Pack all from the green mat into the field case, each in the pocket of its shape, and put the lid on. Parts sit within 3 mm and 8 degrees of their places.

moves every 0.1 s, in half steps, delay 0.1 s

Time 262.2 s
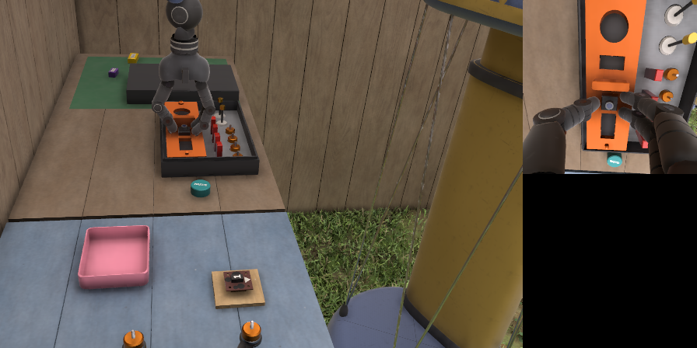C531 R466637521499600499599501516032t500473677i515526678m485527678e469487609

hold
hold
hold
R504498499
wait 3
R502496499t500499500
R504484493t500490500i500510500m500510500
R508474481m500509500e494486486
R517472453t500493500i500507500
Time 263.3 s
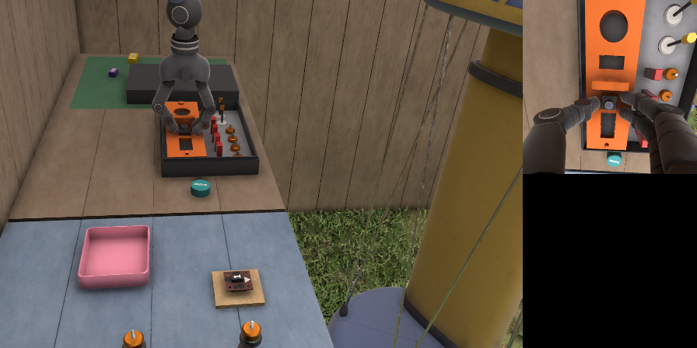C531 R466635520499600499599501516041t500467677i515531678m485531678e469485608

R525480420m500502500
R532488395502502499500
R536494383e468512388
R538500378500502500500e473516383
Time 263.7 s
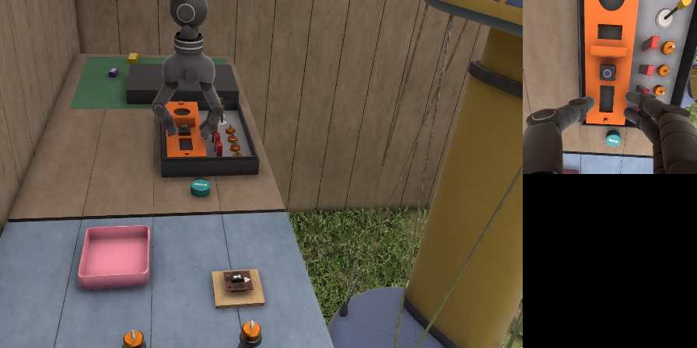C531 R471632502500600500599500516049t500463677i515535678m485535678e463487588

R536506381500502500500e479518385
R533518399
R525530424
R515534457
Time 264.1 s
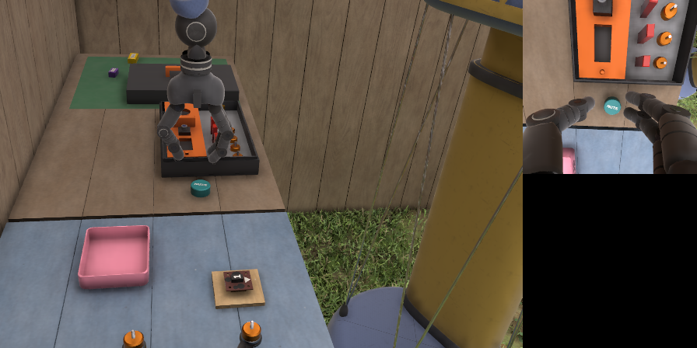C531 R478635479500600501599500514049t500463677i515535678m485535678e460492566

R509530484
R502516499
hold
hold
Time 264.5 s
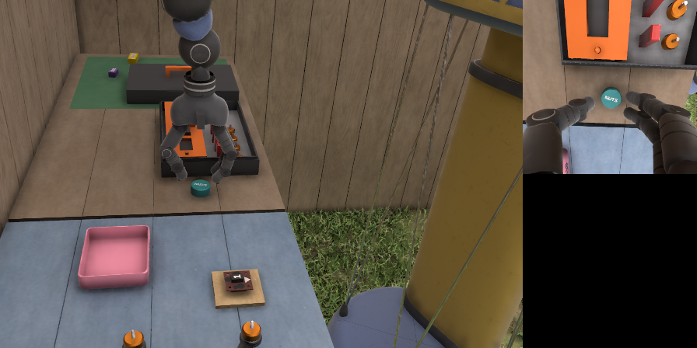C531 R479641476500600500599500514049t500463677i515535678m485535678e460495563

hold
R505508497500502500500
R507522496
R505528497
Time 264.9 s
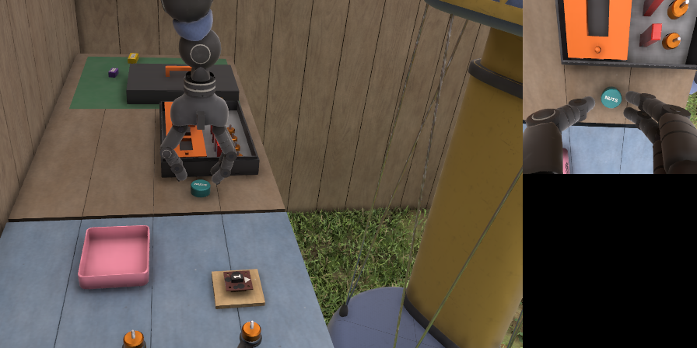C531 R479643476500600500599500514049t500463677i515535678m485535678e460497562

R502524499
R502514501
Re500502500
hold
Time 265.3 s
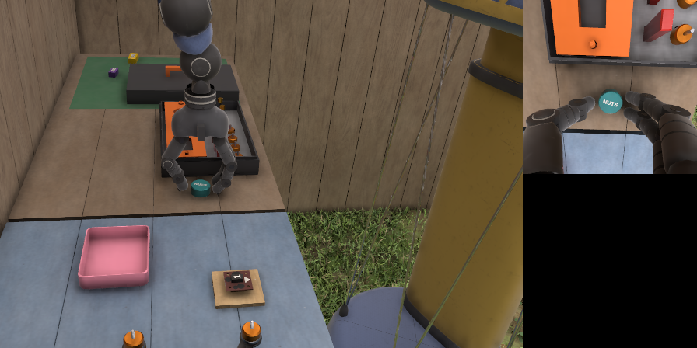C531 R480647475500600500599500514049t500463677i515535678m485535678e460499561

hold
Rt500504500i500496500m500496500
Rt500505500i500495500m500495500
Rt500505500i500495500m500495500
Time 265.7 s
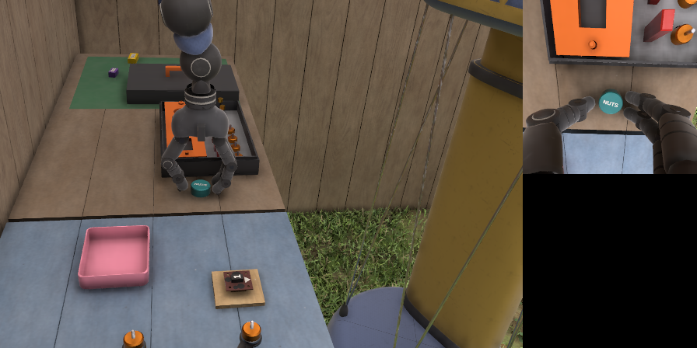C531 R479647475500600500599500514046t500465677i515533678m485533678e460499561

Rt500505500i500495500m500495500
Rt500505500i500495500m500495500
Rt500505500i500495500m500495500
Rt500501500i500500499m500495500
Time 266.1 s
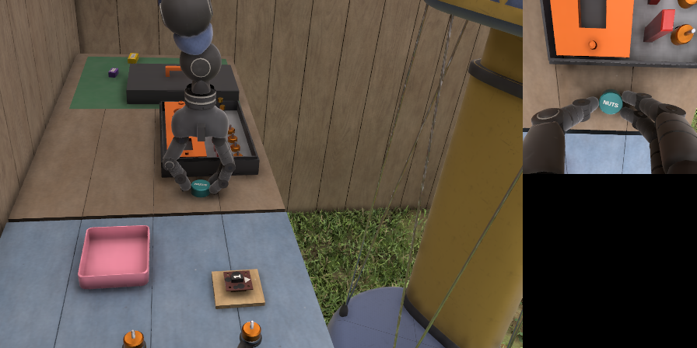C531 R479647475500600500599500514035t500470677i515528678m485528678e460499561

Rt500503499i500498499m500499499
Rt500506498i500496499m500497499
Rt500509497i500493499m500495498
R502496499m500494498
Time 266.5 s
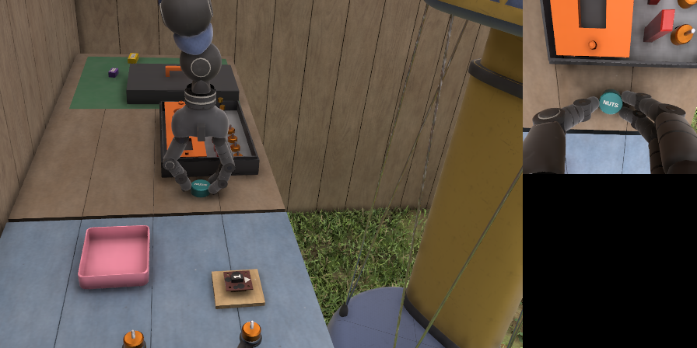C531 R479647475500600500599500514034t500471677i515528678m485527678e460499561

R502482499
R502466501
R500444508500502500500
R497426518e496454539
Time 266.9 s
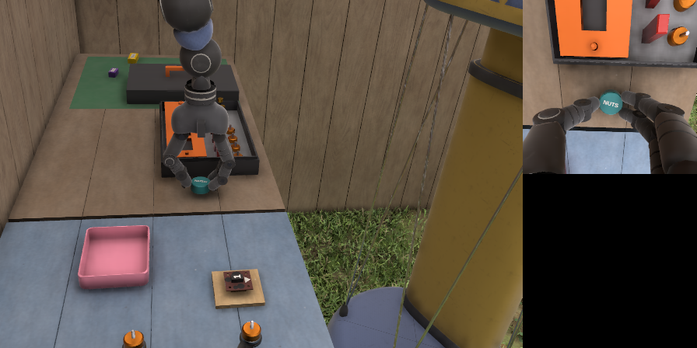C531 R479643476500600500599500513033t500472676i515528678m485527678e460495564

R492416539500502500500e499444558
R484420564500504500500e505448585
R479438590500504500500e513456607
R474458605501504498500e522468613
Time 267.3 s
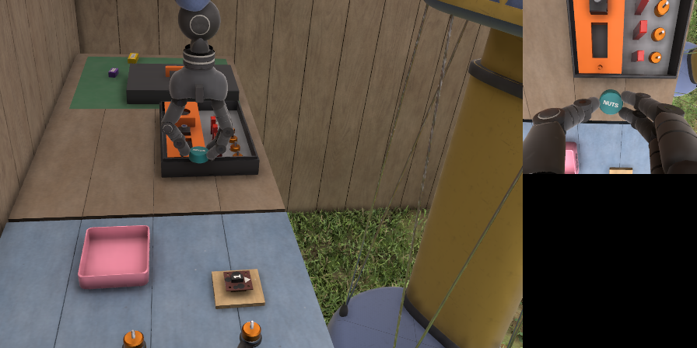C531 R477627486500600499599500511033t500472676i515528678m485527678e461484581

R473478609502506499500e526482613
R472490611502506501500e532490612
R472494611502506501500e537490612
R474496613502506501500e543494612
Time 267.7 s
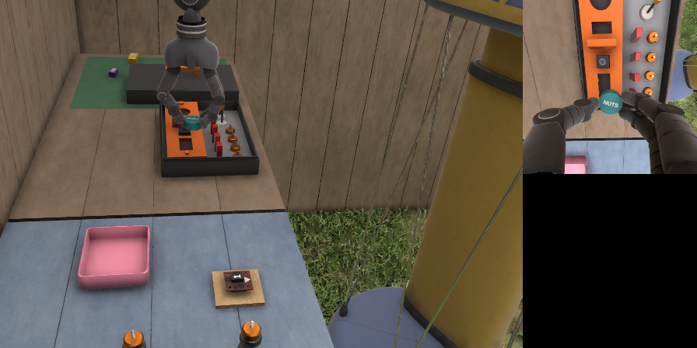C531 R470623510500600499600500507033t500472676i515528678m485527678e468480605

R474500613502506501500e546494608
R474502611502506501500
R473508609502506501500
R477518602500506500500e556526589
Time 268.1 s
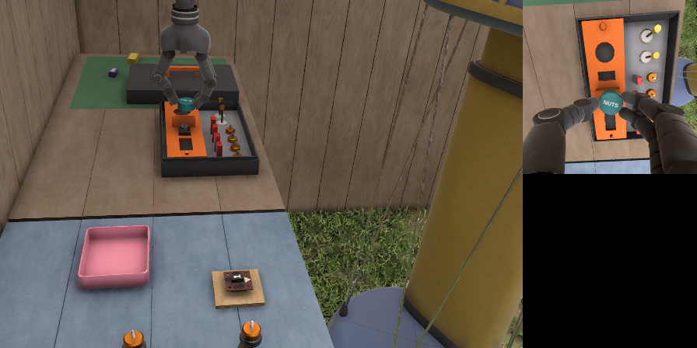C531 R464623534500600500600500503033t500472676i515528678m485527678e478480627

R482530580500504500500e543528564
R487538555502504501500e522524530
R494534525e505514506
R500526506
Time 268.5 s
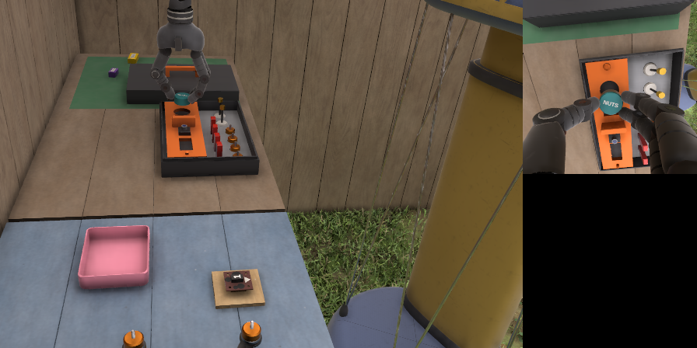C531 R460631550501600500600499500033t500472676i515528678m485527678e484484636

R502512499
hold
hold
hold
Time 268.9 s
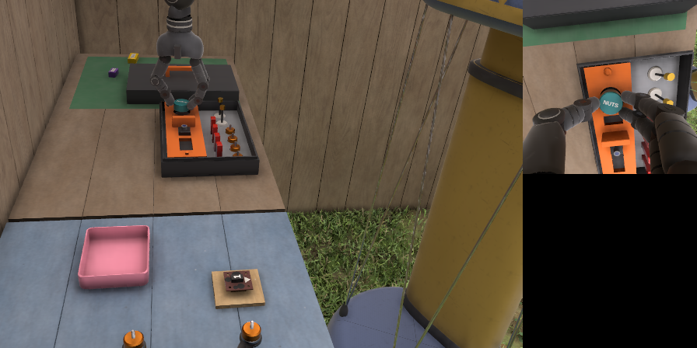C531 R460634550500600501600500499033t500472676i515528678m485527678e484485635

R502502499502500499500
R501506498505500497500
R501508498
R502508499
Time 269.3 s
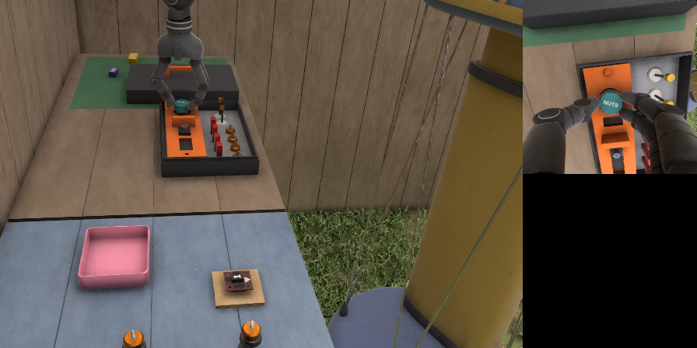C531 R460635550501600503600499499033t500472676i515528678m485527678e482486633

R504506499
R502504499
hold
R502498499
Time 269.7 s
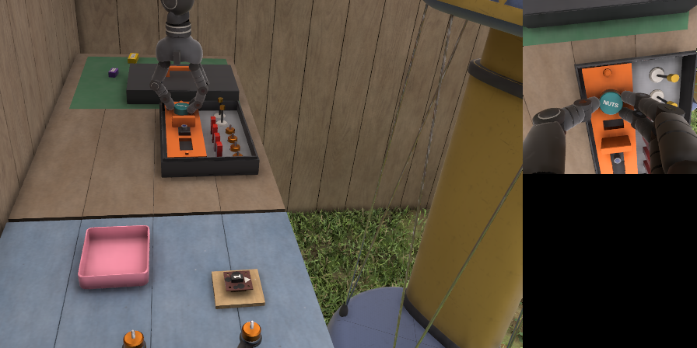C531 R460637550502600503600498500033t500472676i515528678m485527678e482487632

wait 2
Rt500504499i500497499m500497499
Rt500499500i500499500m500499500
Rt500498500i500502500m500502500
Rt500498500i500503500m500503500
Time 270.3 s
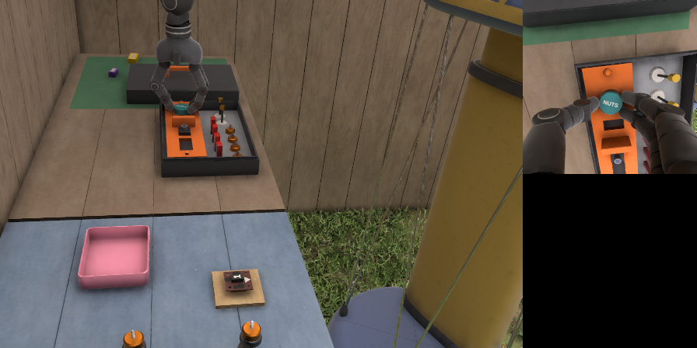C531 R460637550502600503600498500036t500470677i515528678m485527678e482487632

Rt500497500i500504500m500504500
hold
hold
Rm500501500
R502488501
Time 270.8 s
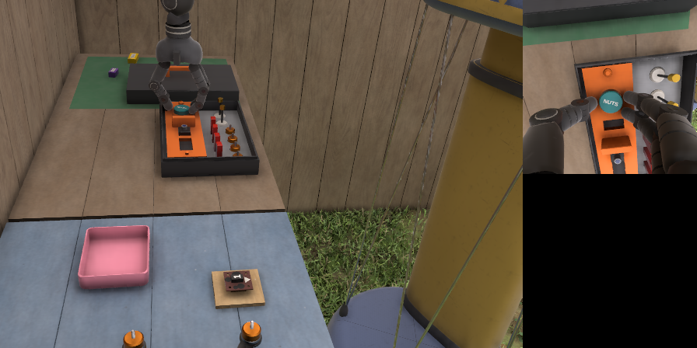C531 R460637550502600503600498500042t500467677i515532678m485531678e482487632

R501472502
R495458517
R484448539
R471452568
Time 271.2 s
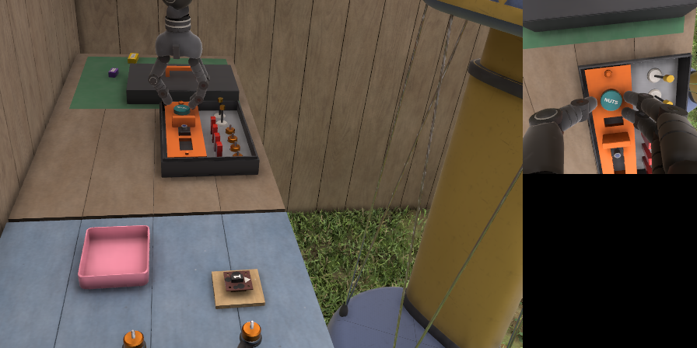C531 R459631553501600503600499500042t500467677i515532678m485531678e486484638

R457464593500498500500e551484566
R451478611e553486565
R448488614500498500500e548490555
R449494612
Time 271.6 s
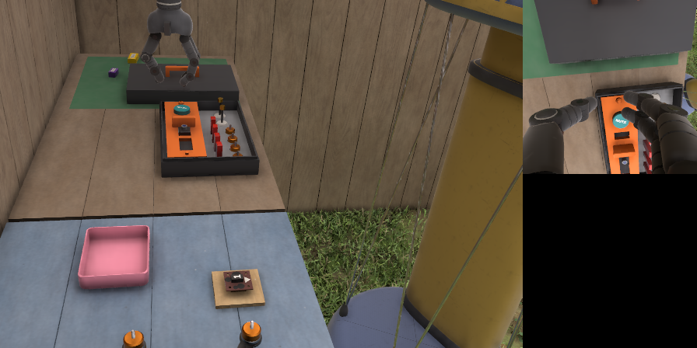C531 R449625573502600502600498501042t500467677i515532678m485531678e497481651

R449496612
R449496612499498502500
R448496614
R450496616
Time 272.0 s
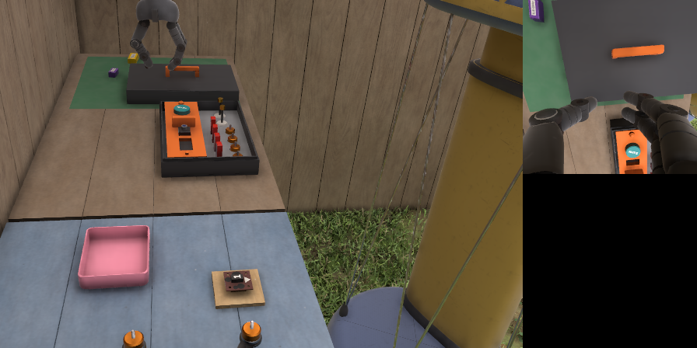C531 R437624598502600501600498502042t500467677i515532678m485531678e506481660

R449496612
R448496614501498502500
R449496612
R448496614e493498496
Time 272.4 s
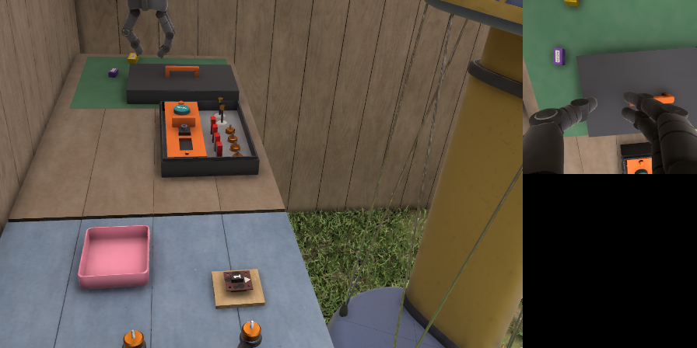C531 R426624623502600501600498503042t500467677i515532678m485531678e509481663

R449496612e483500486
R447496611499498502500e477504480
R451502612e471508472
R451512611e458512460
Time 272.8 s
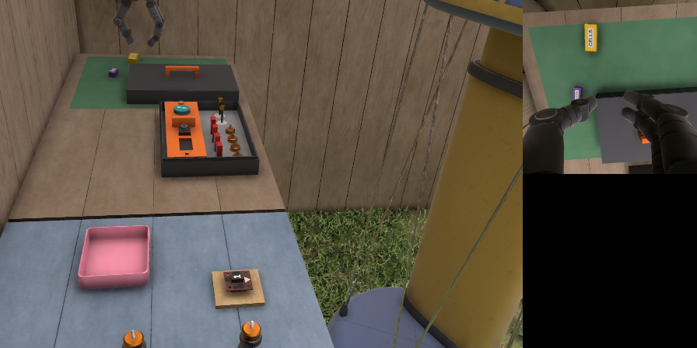C531 R415625647502600499600498504042t500467677i515532678m485531678e506481661

R453526607
R460542588
R475558561501498502500
R488558534
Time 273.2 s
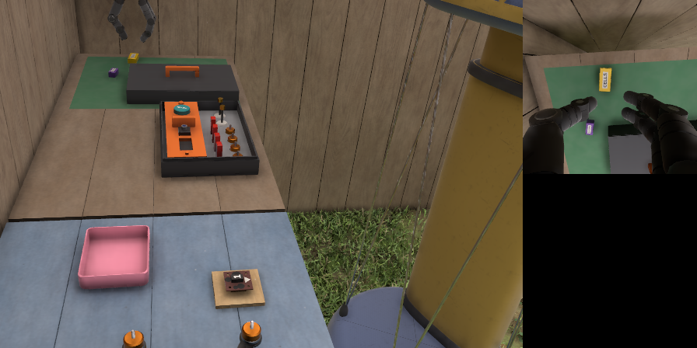C531 R405632668502600499600498504042t500467677i515532678m485531678e497487651

R498544514
R504526501
hold
hold
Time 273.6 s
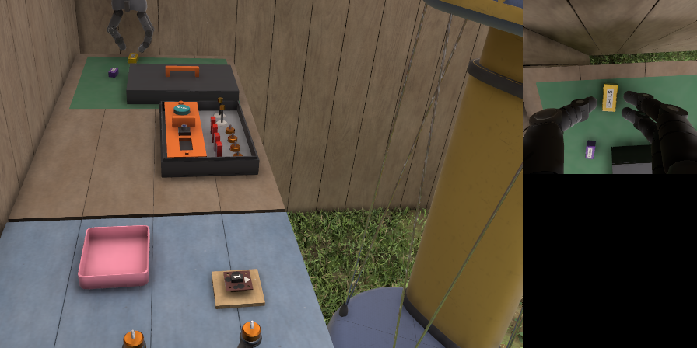C531 R403641672501600499600499505042t500467677i515532678m485531678e494491647

hold
hold
hold
hold
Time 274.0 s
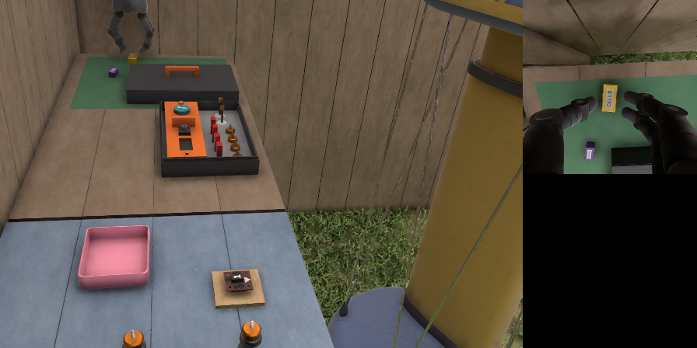C531 R403641671501600500600499505042t500467677i515532678m485531678e494491647

R503494497
hold
hold
hold
R504508499501502502500t500502500i500498500m500499500
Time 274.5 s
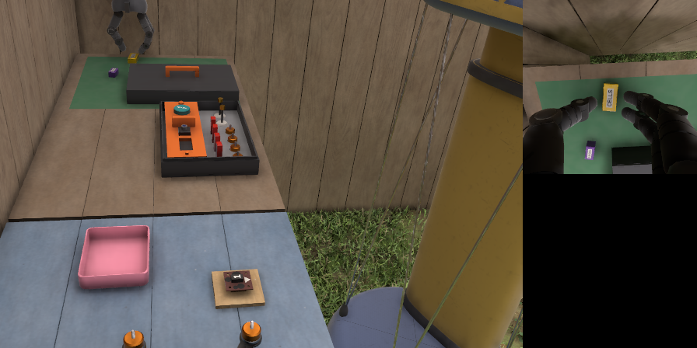C531 R403641671501600500600499505042t500467677i515532678m485531678e494491647

R504520499t500505499i500495499m500496499
R504524499t500502500i500498500m500499500
R504522499t500499500
R504512499i500501500
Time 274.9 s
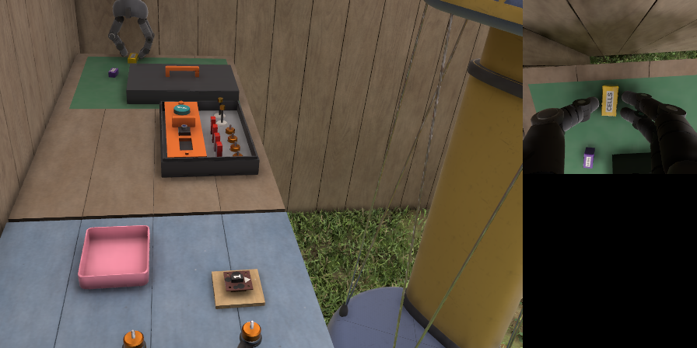C531 R403647671500600500600500504038t500469676i515529678m485530678e493494646

R504502499t500499500
hold
hold
hold
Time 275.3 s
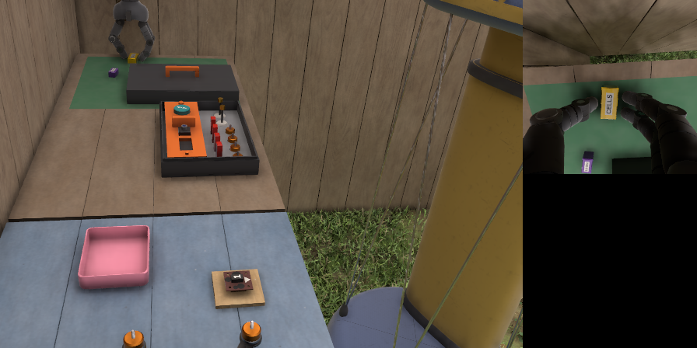C531 R403648671500600500600500504039t500468676i515530678m485530678e493495646

Rt500504500i500496500m500496500
Rt500505500i500495500m500495500
hold
Rt500505500i500495500m500495500
Rt500505500i500495500m500495500
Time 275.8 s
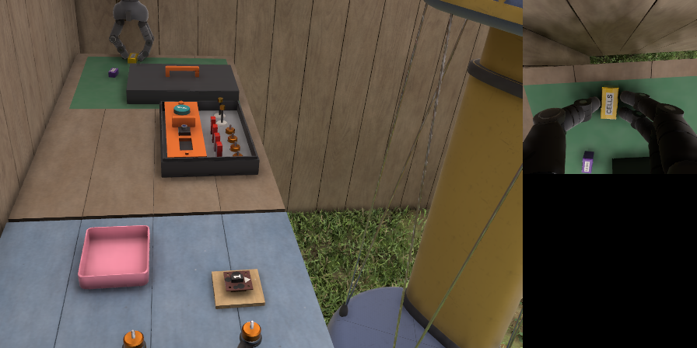C531 R403648671500600500600500504030t500473676i515525678m485525678e493495646

Rt500505500i500495500m500495500
Rt500501500i500499500m500499500
Rt500503499i500498499m500498499
Rt500506497i500496498m500496498
Rt500508497i500494498m500494498
R502492499
